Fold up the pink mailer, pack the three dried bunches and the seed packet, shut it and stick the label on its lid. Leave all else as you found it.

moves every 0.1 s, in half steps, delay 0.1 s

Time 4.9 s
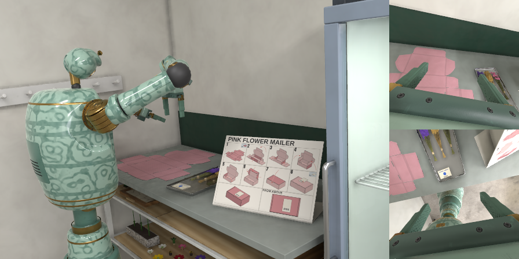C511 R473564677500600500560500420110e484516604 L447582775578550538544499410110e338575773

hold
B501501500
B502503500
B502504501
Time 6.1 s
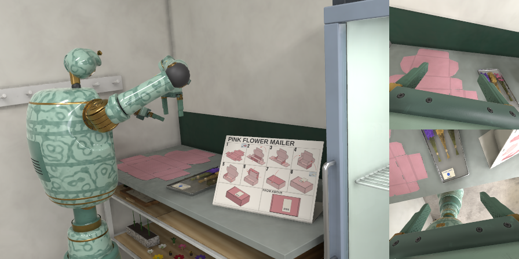C511 R471564683500600500560500420110e483516612 L445582780577550539545500411110e336575780

B504509501
B504510501
B504510501
B504510502
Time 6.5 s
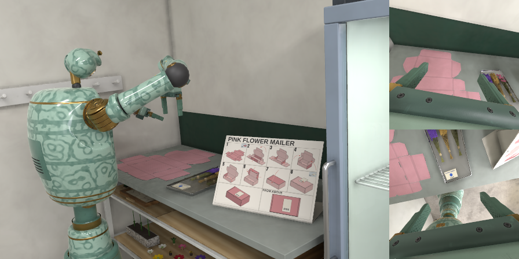C511 R470564687500600500560500420110e482516616 L444582784577550539545500411110e335575783

B504509502
B504509501
B504510501
B505510501
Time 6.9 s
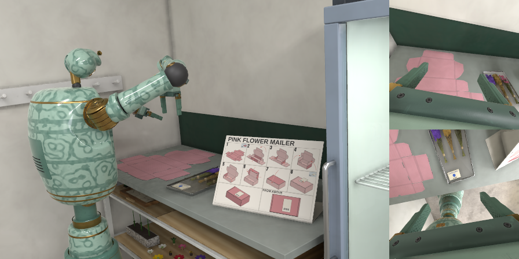C511 R469564692500600500560500420110e481516621 L442582789577550540546500411110e333575787

B504509501
B504509501
B504509501
B504508501
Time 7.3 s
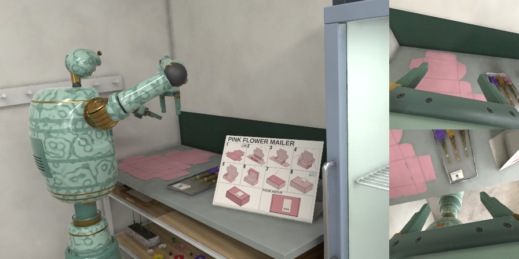C511 R468564697500600500561500421110e480516627 L440582794577550540546500411110e332575793

B503508501
B503507501
B503507501
B502506501
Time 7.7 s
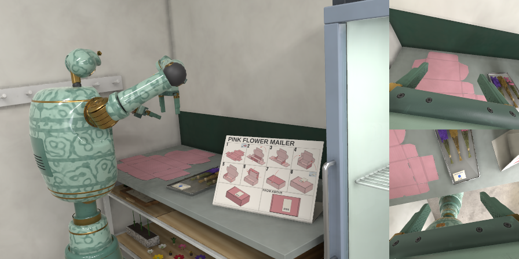C511 R467564701500600500561500421110e479516629 L439582797577550540546500411110e331575795

B502505501
B502504501
B502504500
hold
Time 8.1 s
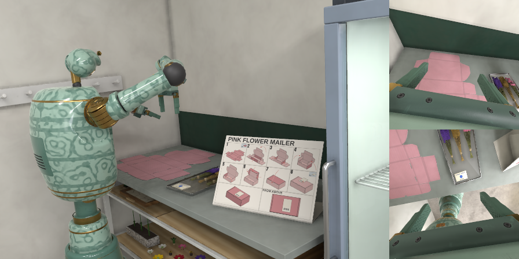C511 R466564703500600500561500421110e479516633 L438582800577550540546500411110e329575798

B501502500
hold
hold
hold
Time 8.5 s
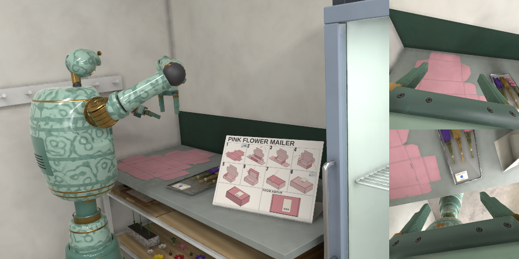C511 R466564704500600500561500421110e479516633 L438582801577550540546500411110e329575799

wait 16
L501498498
L508494495503502499500e512510496
L518490494506502499500e524524491
L528488493508502498500e537536485
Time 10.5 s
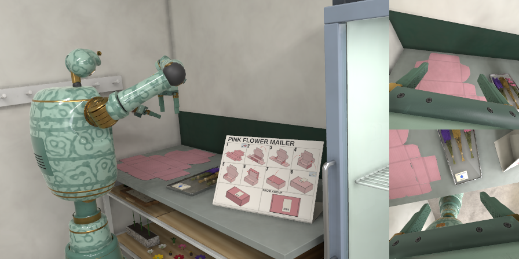C511 R466564704500600500561500421110e479516633 L439581800577549540546501411110e330576798

L534486490508502498500e551548475
L536486491508502498500e558560463
L534490495506500499500e564568450
L528502501502496504500e567574436
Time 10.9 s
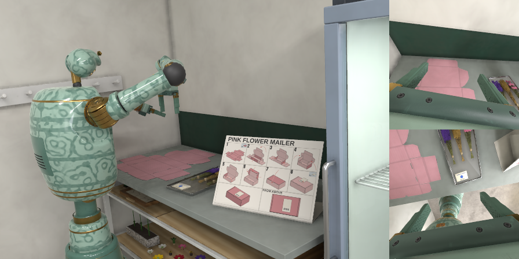C511 R466564704500600500561500421110e479516633 L448578799578546542545506411110e344590790

L518518504500492507500e567574421
L510538506495490511500e563574409
L498558508488490516500e556566401
L488576504485492521500e548558398
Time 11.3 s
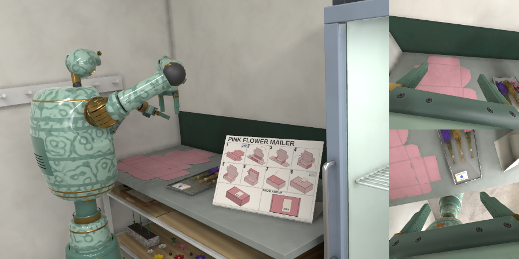C511 R466564704500600500561500421110e479516633 L450586800571555544549506413110e358606771

L482588496484494523500e541546399
L477592488481496523500e533536403
L477588481481498523500e528524416
L478574479483500520500e520516433
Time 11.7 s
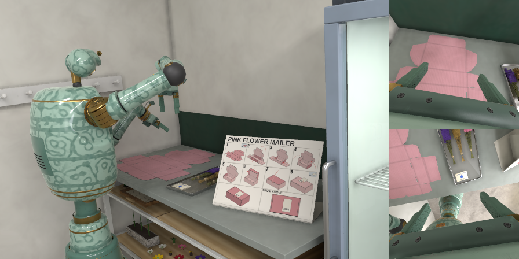C511 R466564704500600500561500421110e479516633 L446606798559572536550502414110e365614751

L481556481486500515500e514510450
L489532487492500509500e509504470
L495512492e505502489
Le501500498
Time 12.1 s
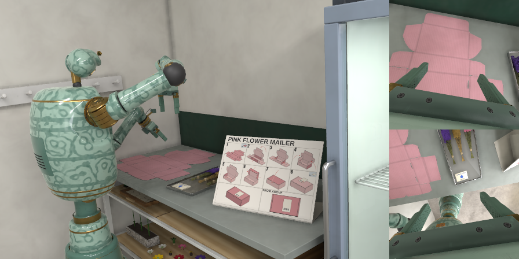C511 R466564704500600500561500421110e479516633 L443615795553579531550500413110e367615744

hold
hold
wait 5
B501503500
B504514501
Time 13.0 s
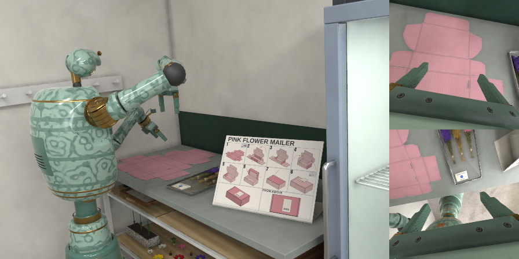C511 R466564704500600500561500421110e478516634 L443614795553579531550500413110e367615744

B509528503
L495502509 B513541504
B515549504
B516550504
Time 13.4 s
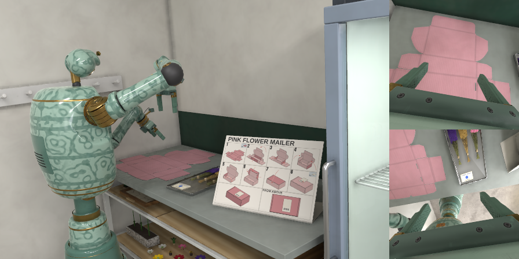C511 R461564718500600500562500421110e473516651 L437614809553579532551500414110e360615760

B514544504
B511535503
B506520502
hold
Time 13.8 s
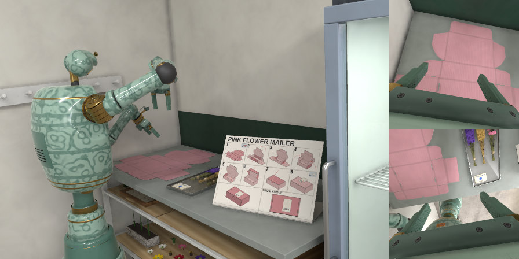C511 R453564738500600500563500422110e467516667 L428615828553579532552500414110e354615775

hold
hold
hold
hold
